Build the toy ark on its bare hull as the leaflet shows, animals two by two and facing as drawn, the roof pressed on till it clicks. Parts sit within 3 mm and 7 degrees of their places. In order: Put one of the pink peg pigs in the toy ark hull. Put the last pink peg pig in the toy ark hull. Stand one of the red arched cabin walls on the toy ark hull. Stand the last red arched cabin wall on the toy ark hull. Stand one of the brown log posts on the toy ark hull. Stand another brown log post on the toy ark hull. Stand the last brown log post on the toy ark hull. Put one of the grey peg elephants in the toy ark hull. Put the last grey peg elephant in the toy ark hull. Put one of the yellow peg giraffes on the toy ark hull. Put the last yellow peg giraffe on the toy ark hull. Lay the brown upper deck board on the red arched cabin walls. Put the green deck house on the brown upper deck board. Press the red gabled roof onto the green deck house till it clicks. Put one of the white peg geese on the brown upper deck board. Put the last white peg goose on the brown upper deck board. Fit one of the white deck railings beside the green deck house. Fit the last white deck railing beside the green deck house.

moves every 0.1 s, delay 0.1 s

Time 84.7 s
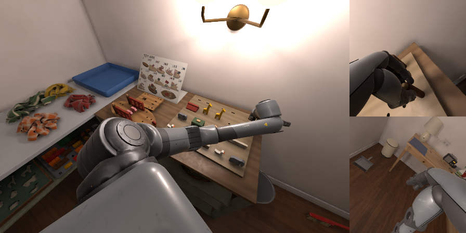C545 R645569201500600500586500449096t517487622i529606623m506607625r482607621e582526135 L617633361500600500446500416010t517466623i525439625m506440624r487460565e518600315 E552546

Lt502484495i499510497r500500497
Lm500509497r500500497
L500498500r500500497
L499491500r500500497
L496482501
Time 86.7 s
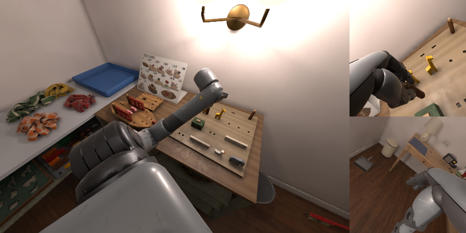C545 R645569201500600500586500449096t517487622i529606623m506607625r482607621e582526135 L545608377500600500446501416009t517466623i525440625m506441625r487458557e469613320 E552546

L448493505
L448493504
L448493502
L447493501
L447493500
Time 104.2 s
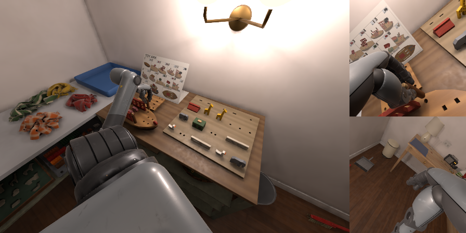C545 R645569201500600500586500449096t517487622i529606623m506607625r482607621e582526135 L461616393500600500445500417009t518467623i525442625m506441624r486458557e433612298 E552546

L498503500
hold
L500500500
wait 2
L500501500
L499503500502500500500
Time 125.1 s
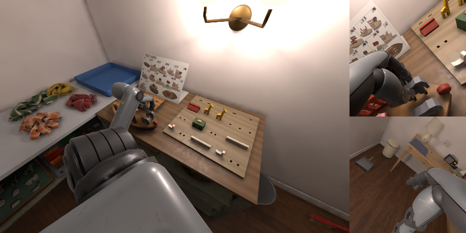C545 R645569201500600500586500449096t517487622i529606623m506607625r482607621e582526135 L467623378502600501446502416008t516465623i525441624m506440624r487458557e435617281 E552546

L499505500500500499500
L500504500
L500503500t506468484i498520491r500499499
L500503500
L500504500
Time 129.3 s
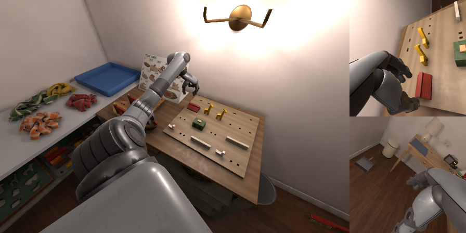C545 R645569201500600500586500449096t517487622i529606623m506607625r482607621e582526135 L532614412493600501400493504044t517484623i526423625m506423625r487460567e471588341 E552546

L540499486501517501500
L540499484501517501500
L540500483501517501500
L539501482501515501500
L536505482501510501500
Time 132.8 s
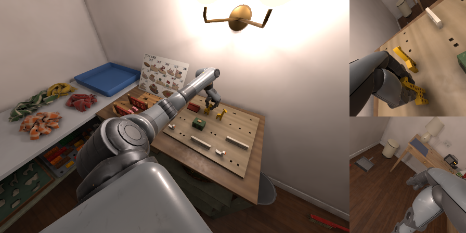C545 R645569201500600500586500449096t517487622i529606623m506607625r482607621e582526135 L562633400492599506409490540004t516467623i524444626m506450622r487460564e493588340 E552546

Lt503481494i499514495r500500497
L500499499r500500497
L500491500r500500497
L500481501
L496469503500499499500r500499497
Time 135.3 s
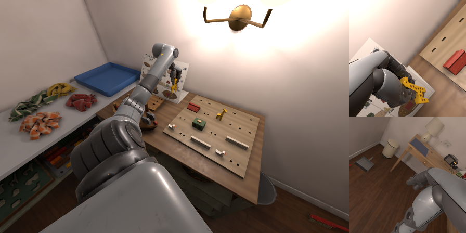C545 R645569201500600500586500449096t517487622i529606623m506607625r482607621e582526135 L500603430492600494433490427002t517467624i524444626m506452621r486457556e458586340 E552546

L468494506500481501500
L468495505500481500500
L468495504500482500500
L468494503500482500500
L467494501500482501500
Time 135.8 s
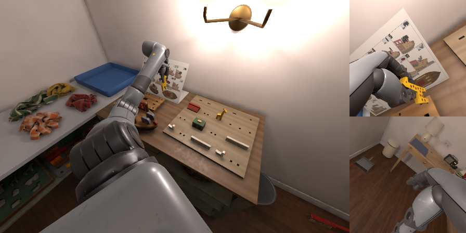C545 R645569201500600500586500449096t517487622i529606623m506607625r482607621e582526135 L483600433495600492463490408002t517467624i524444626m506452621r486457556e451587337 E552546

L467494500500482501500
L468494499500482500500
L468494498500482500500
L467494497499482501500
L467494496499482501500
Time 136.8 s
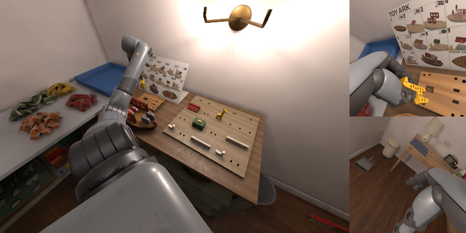C545 R645569201500600500586500449096t517487622i529606623m506607625r482607621e582526135 L447594428502599490531490406002t517467624i524444626m506452621r486457556e442588332 E552546

L469495491500482501500
L469495491500482501500
L468496490499482500500
L468497490500481500500
L469499489500481501500
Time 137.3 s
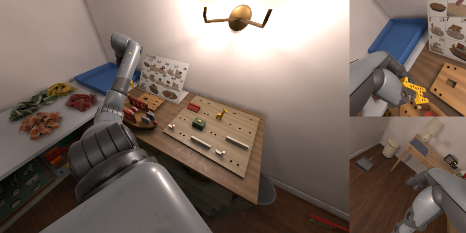C545 R645569201500600500586500449096t517487622i529606623m506607625r482607621e582526135 L429591423505599491563490423002t517467624i524444626m506452621r486457556e439588331 E552546

L470501488499482501500
L471506489499482500500
L472512489500482500500
L476523491500482501500
L480534492499483501500
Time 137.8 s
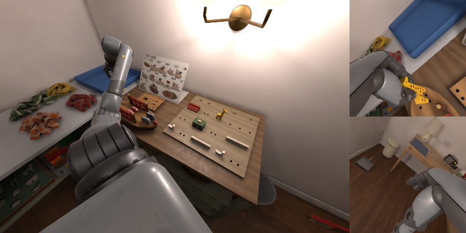C545 R645569201500600500586500449096t517487622i529606623m506607625r482607621e582526135 L415595418508599493584490446002t517467624i524444626m506452621r486457556e437589329 E552546

L486540494500487501500
L491540496500492501500
L495533498500496500500
L498523499
L500512499
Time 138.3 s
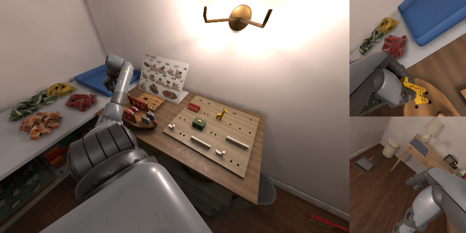C545 R645569201500600500586500449096t517487622i529606623m506607625r482607621e582526135 L409616416509599494592489462002t517467624i524444626m506452621r486457556e439597324 E552546

hold
hold
Li499515494
L499500500499499500500
L497501501497495498500
L496502502495491496500
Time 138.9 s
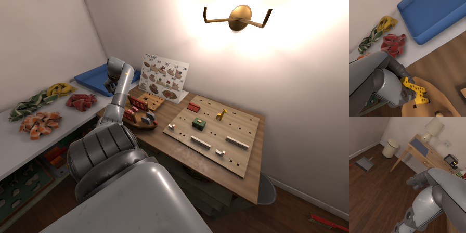C545 R645569201500600500586500449096t517487622i529606623m506607625r482607621e582526135 L409617415509599493592489463002t517467624i524444626m506452621r486457556e439596325 E552546

L497502502497493497500
hold
hold
L500499499500500500500
hold
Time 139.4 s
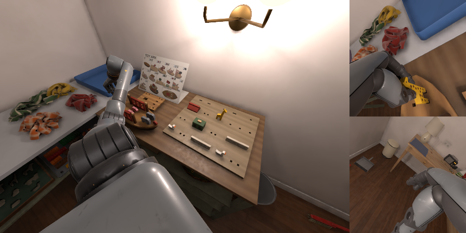C545 R645569201500600500586500449096t517487622i529606623m506607625r482607621e582526135 L408617416514599491594484471002t517467624i524444626m506452621r486457556e440593328 E552546

hold
L500500500500500499500
L500501500m500499500
L500501500
L500502500
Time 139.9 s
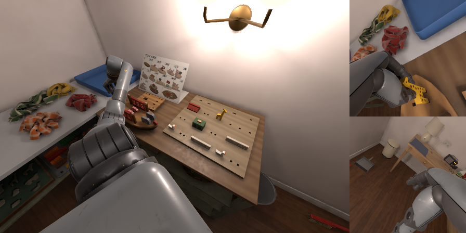C545 R645569201500600500586500449096t517487622i529606623m506607625r482607621e582526135 L408618416515598490594483471002t517467624i524444626m506452621r486457556e440593328 E552546

L500502500m500501500
L500502499
L500502499
L500502500
L500502500
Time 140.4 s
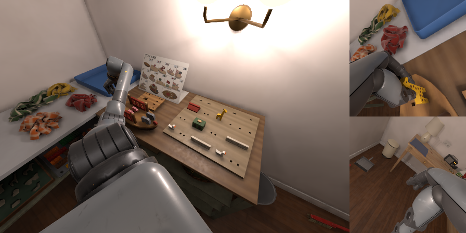C545 R645569201500600500586500449096t517487622i529606623m506607625r482607621e582526135 L408619416514598490594483471002t517467624i524444626m506453621r486457556e440594327 E552546

L500502500
L500503500
L500503500
L500502500
hold
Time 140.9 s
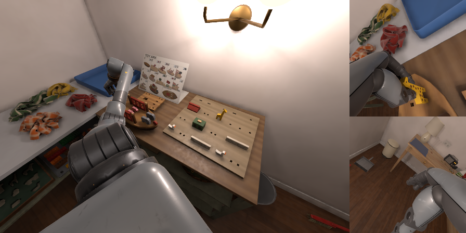C545 R645569201500600500586500449096t517487622i529606623m506607625r482607621e582526135 L408620416514598490594483471002t517467624i524444626m506453621r486457556e441594327 E552546

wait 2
L500501499t503490498i499508498
Lt500501500i500501500
L500501500i500499500m500499500
Lt500501499i500498499m500498500
Lt500501499i500498499m500497500
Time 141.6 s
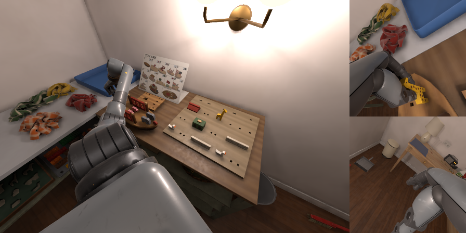C545 R645569201500600500586500449096t517487622i529606623m506607625r482607621e582526135 L408621416515598490594483471005t516469624i524443626m506452621r486457556e441595327 E552546

Lt500502500i500497500m500496501
Lt500507500i501490500m500487502r500502504
Lt500511500i501486499m500481503r500503506
Lt500515500i502484499m500479502r500503507
Lt500509500m500484502r500501506
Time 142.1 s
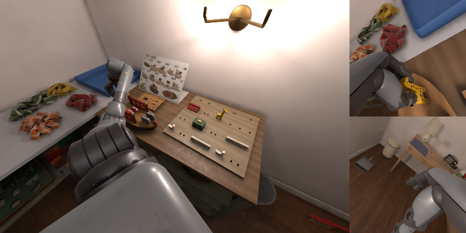C545 R645569201500600500586500449096t517487622i529606623m506607625r482607621e582526135 L408621416514598490594483471028t516478624i526431625m506435623r487460561e441595327 E552546

Lt500504500r500500504
hold
Lr500500501
Lr500500501
L500498500
L500487500
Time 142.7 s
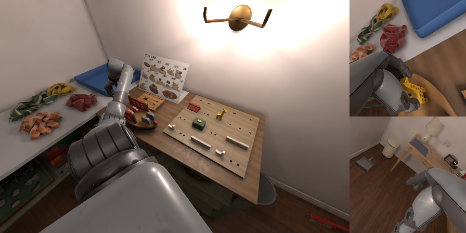C545 R645569201500600500586500449096t517487622i529606623m506607625r482607621e582526135 L408621416514598490594483471045t516484624i526422625m506423625r487460566e441595327 E552546

L500475500e495490504
L501462500
L505456501
L521464506500504500500
L537478510500508500500
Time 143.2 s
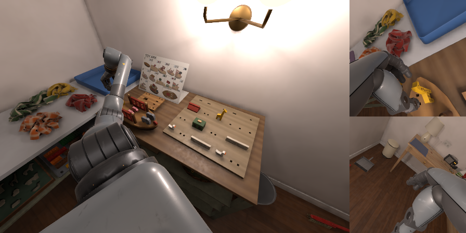C545 R645569201500600500586500449096t517487622i529606623m506607625r482607621e582526135 L410604416514599491594484471045t516484624i526422625m506423625r487460567e441588332 E552546

L542491511500513500500
L541499511500517500500
L536502509500518500500
L532502508501518500500e503505499
L531502507501518499500e502504499
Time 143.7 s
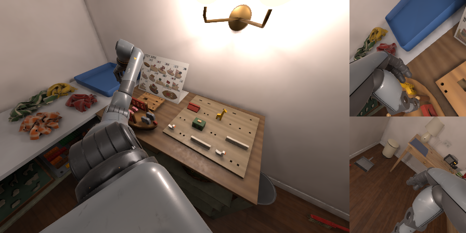C545 R645569201500600500586500449096t517487622i529606623m506607625r482607621e582526135 L431601422510599487582485445045t516484624i526422625m506423625r487460567e445590333 E552546

L531503506500518499500e504504499
L532503507500519500500
L532503506501519500500
L532502505501518499500
L531502505500518499500
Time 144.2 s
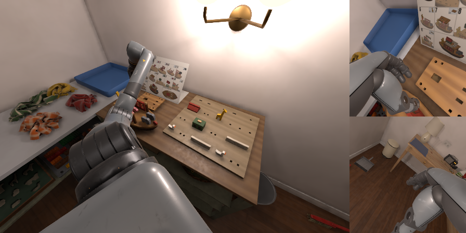C545 R645570201500600500586500449096t517487622i529606623m506607625r482607621e582526135 L449602425505599485558485420045t516484624i526422625m506423625r487460567e448592333 E552546

L532502505500518499500
L532502504501518499500
L532502503501518500500
L532502502501518500500
L532502501500519499500
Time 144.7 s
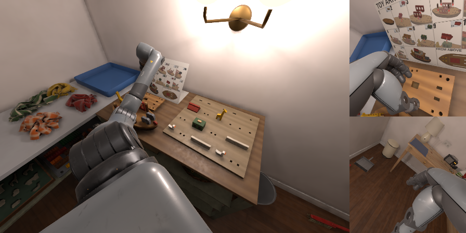C545 R645570201500600500586500449096t517487622i529606623m506607625r482607621e582526135 L467604427500599485527486405045t516484624i526422625m506423625r487460567e451593334 E552546

L532502501500519499500
L531502500501518499500
L532502499501518499500
L532502498501518499500
L532503498500518499500
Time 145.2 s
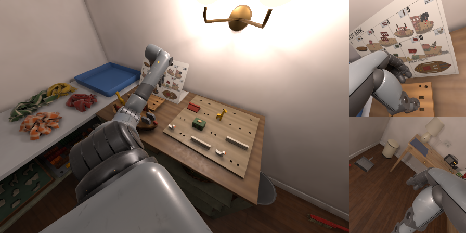C545 R645570201500600500586500449096t517487622i529606623m506607625r482607621e582526135 L482605428495599486495486401045t516484624i526422625m506423625r487460567e455593335 E552546

L531503497500518500500
L532502496501518500500e504498503
L532502494501518499500
L531502494500518499500
L531502493500519499500
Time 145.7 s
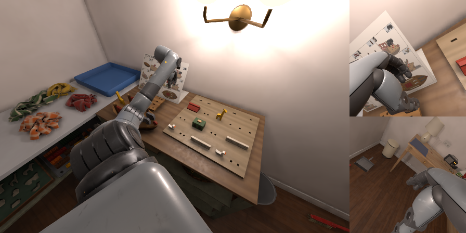C545 R645569201500600500586500449096t517487622i529606623m506607625r482607621e582526135 L502606425491599490457487410045t516484624i526422625m506423625r487460567e459592337 E552546

L530502492500519499500
L530502491500518499500
L530503491500518499500
L531502490500518499500
L530502488500518499500
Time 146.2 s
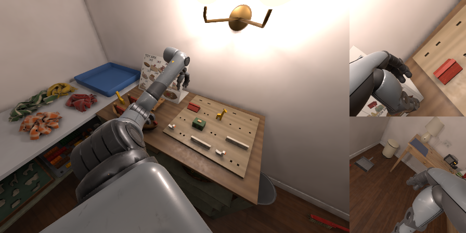C545 R645569201500600500586500449096t517487622i529606623m506607625r482607621e582526135 L519608421489599493428487431045t516484624i526422625m506423625r487460567e465592339 E552546

L530502488500518499500
L529502487500518499500
L528502487500518499500
L529502486500518499500
L529502485500519499500
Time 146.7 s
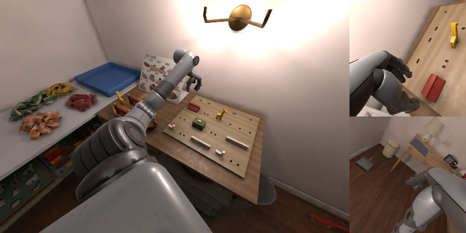C545 R645569201500600500586500449096t517487622i529606623m506607625r482607621e582526135 L535609414488599498409488460045t516484624i526422625m506423625r487460567e472591340 E552546

L528502485500519499500
L528502485500518499500
L528502484500518500500
L527502484500518500500
L527502484500518499500
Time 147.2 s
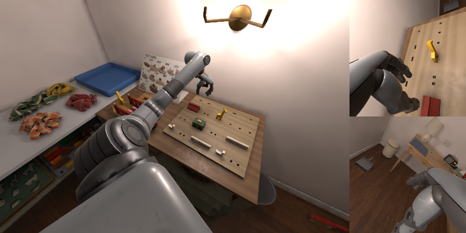C545 R645569201500600500586500449096t517487622i529606623m506607625r482607621e582526135 L551610406489599502401489495045t516484624i526422625m506423625r487460567e481588341 E552546

L527502483499518499500
L527503482499518500500
L531504480500518500500
L535505477500517499500
L535508476500513499500
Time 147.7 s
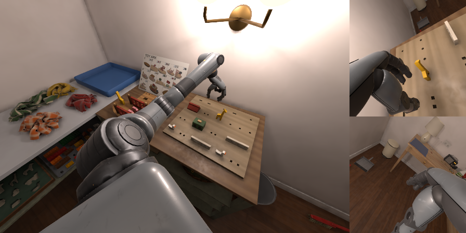C545 R645569201500600500586500449096t517487622i529606623m506607625r482607621e582526135 L565612397490599504404489526045t516484624i526422625m506423625r487460567e491585341 E552546

L532511478500508500500
L524513484500504500500
L514514490
L505510496
L501503499
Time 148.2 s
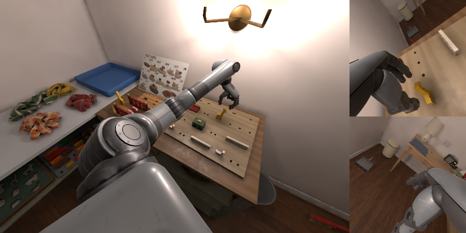C545 R645569201500600500586500449096t517487622i529606623m506607625r482607621e582526135 L580619387491599505409490540045t516484624i526422625m506423625r487460567e501586338 E552546

hold
hold
L499509501
L499518501500499500500
L499524501
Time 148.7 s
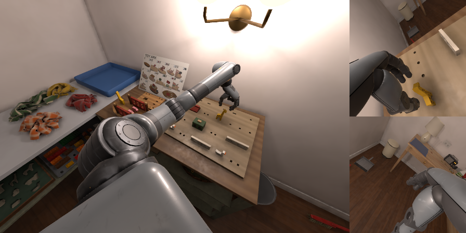C545 R645569201500600500586500449096t517487622i529606623m506607625r482607621e582526135 L580621387492599506409490540045t516484624i526422625m506423625r487460567e501586338 E552546

L499526501t501497500i500503500m500503500
L499523500t501495500i499508500m500505500
L500516499t500495500i500505500m500505500
L500508499t500495500i500505500m500505500
L500503500t500496500i500504500m500505500
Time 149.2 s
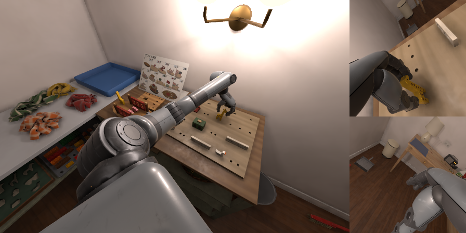C545 R645569201500600500586500449096t517487622i529606623m506607625r482607621e582526135 L580633387491599505408490539035t517480624i526428625m506428625r487460567e501590336 E552546

Lt500496500
Lt500498500i500501500
L500499500t500492498i500504499m500504498r500500499
Lt500496500i500505500m500505500r500499500
Lt500496500r500500501
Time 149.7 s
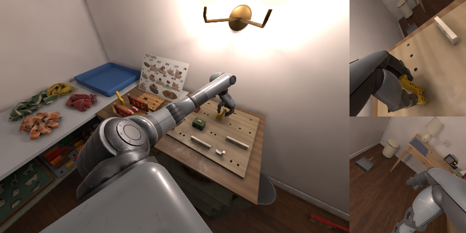C545 R645569201500600500586500449096t517487622i529606623m506607625r482607621e582526135 L580633387492599505408490539022t517473623i525434624m506434624r487460566e501590336 E552546

Lt500498501i500503501m500503501r500500501
Lt500496500i500505500m500505500
Lt500496500i499506500m500505500
Lt500495500i499506500m500506500
Lt500496500i499506500m500505500
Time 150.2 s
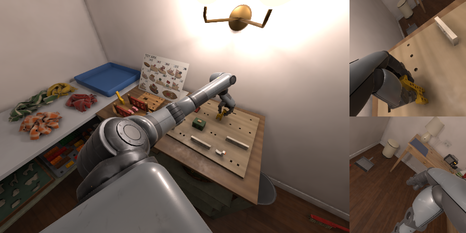C545 R645569201500600500586500449096t517487622i529606623m506607625r482607621e582526135 L580633387492599505408490539012t517469624i525440625m506441625r487460567e501590336 E552546

Lt500501500i500501500m500506500
Lt500496499i500504499m500501499
Lt501488496i499507497m500503497r500500498
Lt502481494i499510496m500505496r500500497
Lt503481494i499511496m500506497r500500497
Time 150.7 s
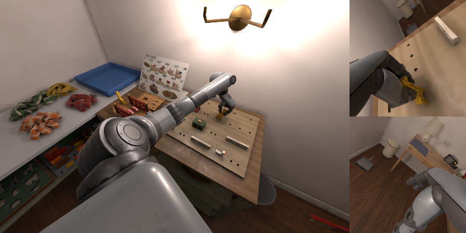C545 R645569201500600500586500449096t517487622i529606623m506607625r482607621e582526135 L580633387492599505408490539005t516466623i524442625m506447623r487460566e501590336 E552546

Lr500500497
Li499513495r500500497
Li499514495r500500497
L500498500r500500497
L500491500
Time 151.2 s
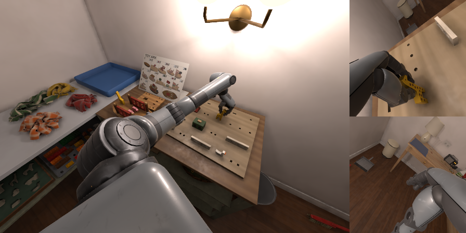C545 R645569201500600500586500449096t517487622i529606623m506607625r482607621e582526135 L580633387491599505408490539001t516465623i525442625m506452621r487460561e501590336 E552546

L497482501r500499497
L488474504500497499500
L477472508500494500500
L471478510499490500500r500499499
L469484511499485500500
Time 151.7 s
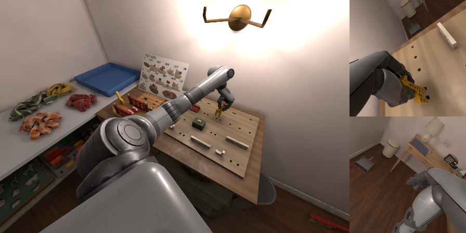C545 R645569201500600500586500449096t517487622i529606623m506607625r482607621e582526135 L573622390492599505406490533001t516464623i525442625m506452621r487459558e492590338 E552546

L472489510499483500500
L475491509500482500500
L477493508500482500500
L477493508499482500500
L477493508499482500500
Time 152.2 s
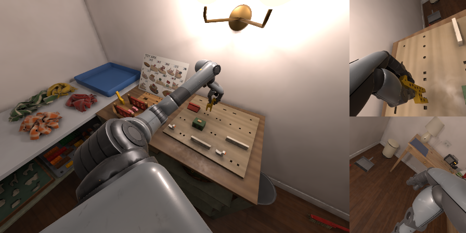C545 R645569201500600500586500449096t517487622i529606623m506607625r482607621e582526135 L559616395491600502400491500001t516464623i525442625m506452621r487458557e479595337 E552546

L476493508500482501500
L476493508500482501500t505484494r500499499
L477493508500482500500
L477494507500482500500
L476495507500482500500
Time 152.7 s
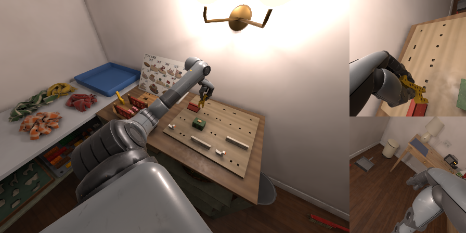C545 R645569201500600500586500449096t517487622i529606623m506607625r482607621e582526135 L547613398491600498405491469001t516464623i525441625m506452621r486457557e472598335 E552546

L476495507500482500500
L476495507499482500500
L476494507499482501500
L476494506500482501500
L475495506500483500500
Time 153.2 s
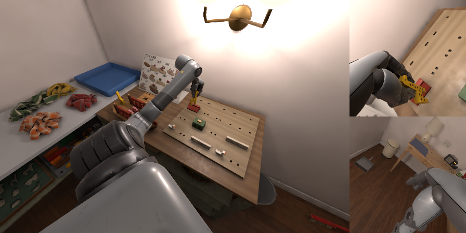C545 R645569201500600500586500449096t517487622i529606623m506607625r482607621e582526135 L532609402492600494424490436001t516464623i525441625m506452621r486457556e463601332 E552546

L475495506500483500500
L476495506500482501500
L476495506500482501500
L476495505500482500500
L476494505500482500500
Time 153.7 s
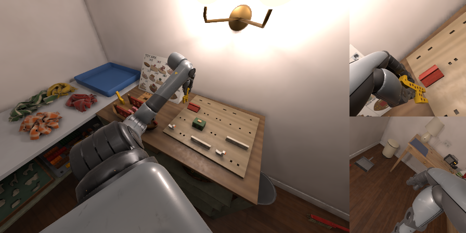C545 R645569201500600500586500449096t517487622i529606623m506607625r482607621e582526135 L519606406495600492450491414001t516464623i525441625m506452621r486457556e459602329 E552546

L475494505500482500500
L475494505500482500500
L475495504499482501500
L475495504500482501500
L476495504500482501500
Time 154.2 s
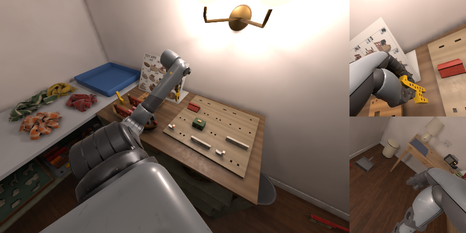C545 R645569201500600500586500449096t517487622i529606623m506607625r482607621e582526135 L506604408498600491480491403001t516464623i525441625m506452621r486457556e457603328 E552546

L476494503500482500500
L475494503500482500500
L475495503500482500500
L475495503500482501500
L475495502500482501500
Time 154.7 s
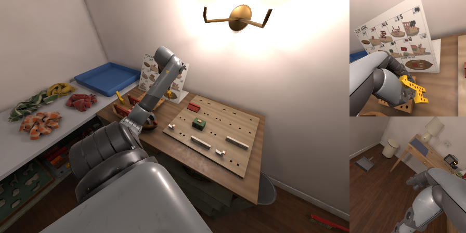C545 R645569201500600500586500449096t517487622i529606623m506607625r482607621e582526135 L491600410502600491518491402001t516464623i525441625m506452621r486457556e455602328 E552546

L475494502500482500500
L475495502500483500500
L475494502500483500500
L475495501500482501500
L475495501500481501500e489490504
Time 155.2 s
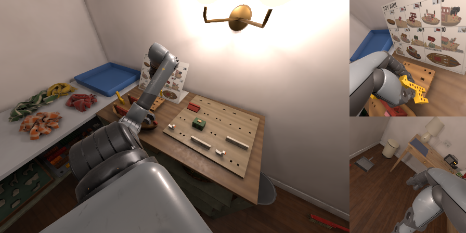C545 R645569201500600500586500449096t517487622i529606623m506607625r482607621e582526135 L477597411505600492550491414001t516464623i525441625m506452621r486457556e454601329 E552546

L475494501500482500500t505484495i499515495e463474504
L474494500500482500500e450462502
L473494499500482500500e456460500
L474494500500482500500e466463499
L474493500500482499500e474466499
